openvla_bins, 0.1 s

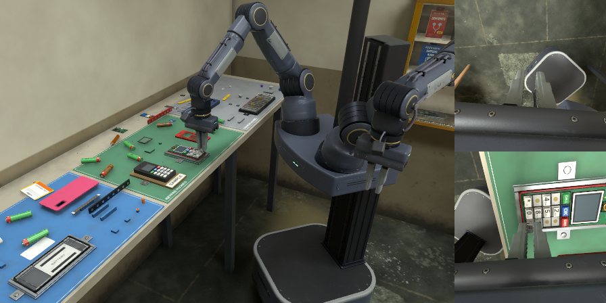R -90 -19 1337, 0 87 49, -88 -23 41, 8. L 355 84 901, -1 87 49, -80 -30 52, 15. Base. Camera 1535, 1 -87 -49

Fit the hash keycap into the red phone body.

127 129 129 128 128 128 13 128 128 128 128 128 128 35 128 128 128
